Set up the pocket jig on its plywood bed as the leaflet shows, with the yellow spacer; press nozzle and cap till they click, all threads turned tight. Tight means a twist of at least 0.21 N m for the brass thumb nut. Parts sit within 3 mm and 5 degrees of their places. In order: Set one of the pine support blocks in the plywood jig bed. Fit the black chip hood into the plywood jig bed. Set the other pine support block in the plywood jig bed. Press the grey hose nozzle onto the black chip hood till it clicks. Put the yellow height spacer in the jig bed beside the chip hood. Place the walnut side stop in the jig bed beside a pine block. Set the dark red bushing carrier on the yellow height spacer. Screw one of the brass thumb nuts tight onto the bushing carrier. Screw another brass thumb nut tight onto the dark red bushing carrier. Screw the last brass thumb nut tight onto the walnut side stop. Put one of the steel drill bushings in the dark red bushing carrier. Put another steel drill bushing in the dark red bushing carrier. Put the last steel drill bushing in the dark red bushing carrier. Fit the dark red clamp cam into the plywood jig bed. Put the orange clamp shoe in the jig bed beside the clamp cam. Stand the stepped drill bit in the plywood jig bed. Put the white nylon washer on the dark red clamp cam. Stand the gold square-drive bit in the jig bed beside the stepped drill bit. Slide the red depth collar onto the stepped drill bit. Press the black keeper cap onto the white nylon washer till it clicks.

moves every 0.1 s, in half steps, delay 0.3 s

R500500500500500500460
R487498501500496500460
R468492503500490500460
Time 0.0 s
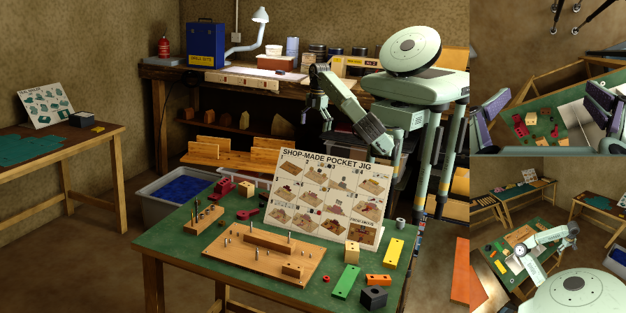C521 R592641714500600500564500423120e628618640

R442494507500484500460
R419500510500476500460
R405506513500472500460
R403508512499472502464
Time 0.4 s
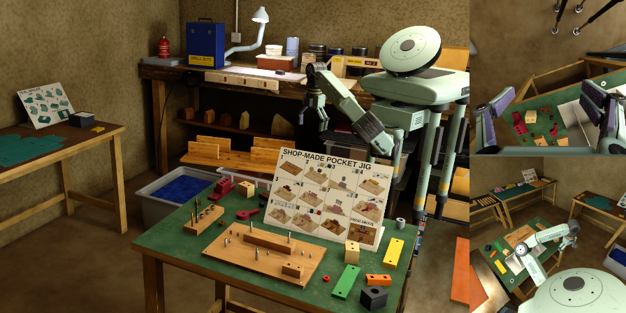C521 R585640714500600500569500428102e625616643

R400508513499472502500
R398506512501472503500
R403508512501472503500
R404512510500472504500
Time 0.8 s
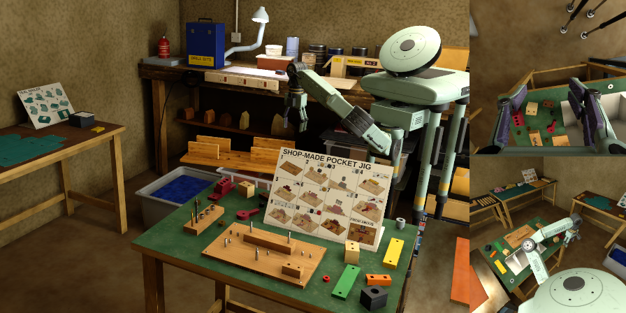C521 R564641717501600500583499444065e616614652

R419518510498476504500
R444524508499482502500
R472520503501488503500
R491510500
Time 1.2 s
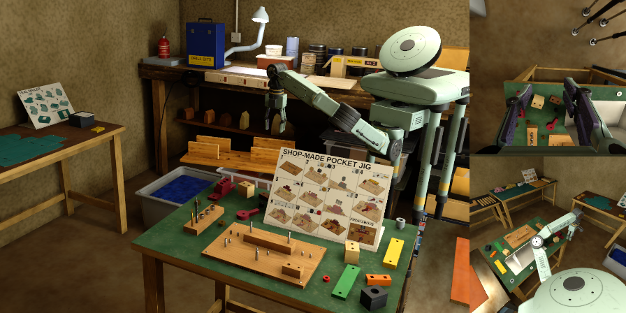C521 R545644719501600500592499461057e607614663

hold
R499500502
hold
hold
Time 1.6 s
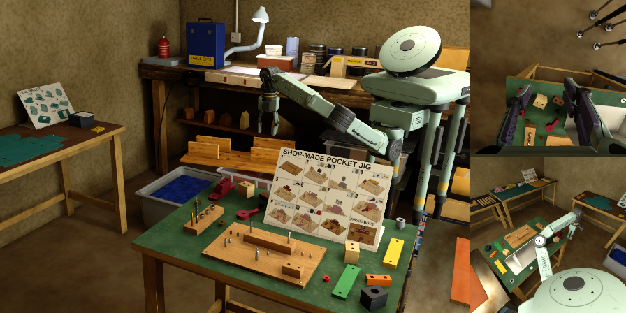C521 R541647719500600500594500466057e605615664

B501498500
B502495500
B504493501
B505491501
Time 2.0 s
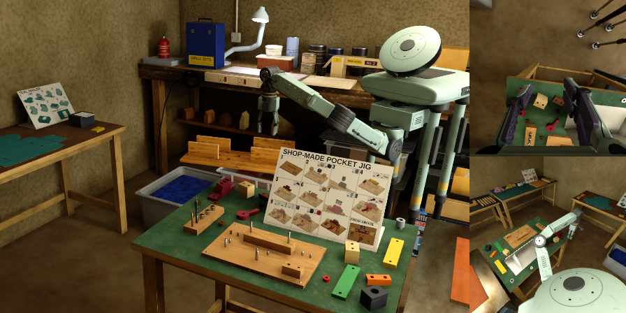C521 R541646720500600500594501466057e605615664

B506489501
B507487502
B508485502
B510482502
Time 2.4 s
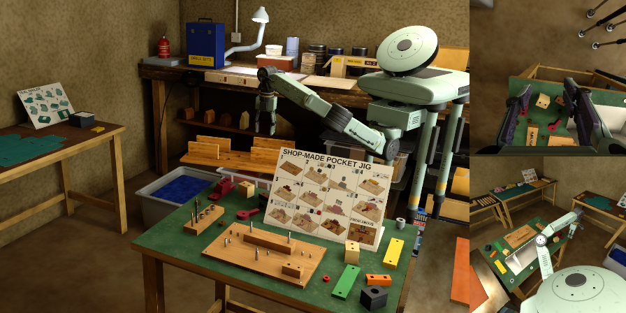C521 R537647721500600500594501466057e601615665

B511480502
B512479502
B512477502
B513475503
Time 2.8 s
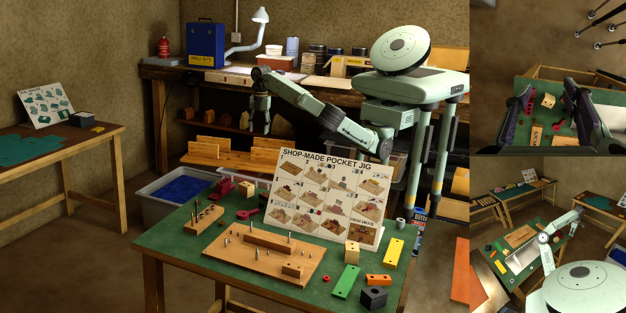C521 R528647723500600500594500467057e594615667

B514473503
B516471503
B517470503
B517468503
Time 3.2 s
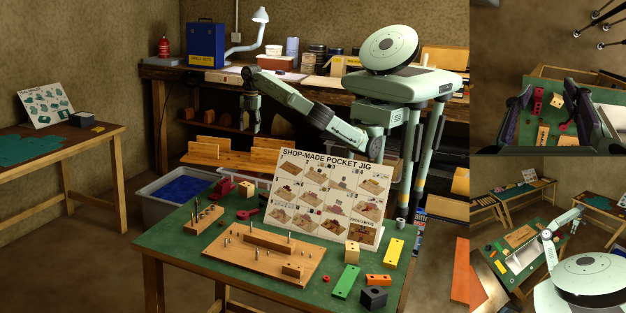C521 R518646726500600500594501467057e583615671

B518467504
B519465504
B520463504
B520462504
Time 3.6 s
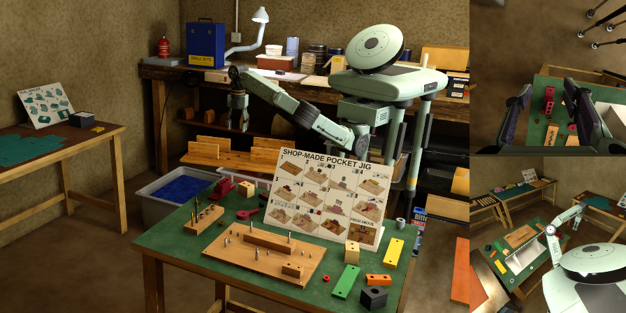C521 R502646730500600500595500468057e570615675

B521461504
B522461504
B523459504
B523458505
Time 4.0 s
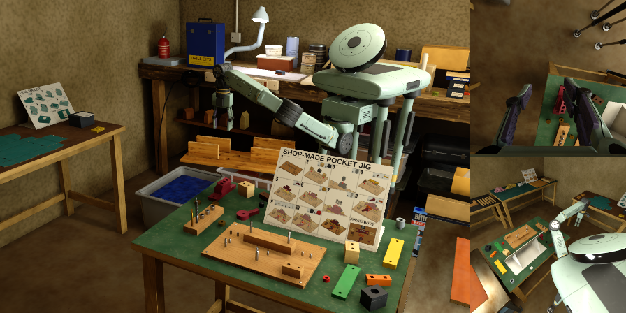C521 R484646735500600500595500469057e553615681

B523456505
B524456505
B525454505
B524455505
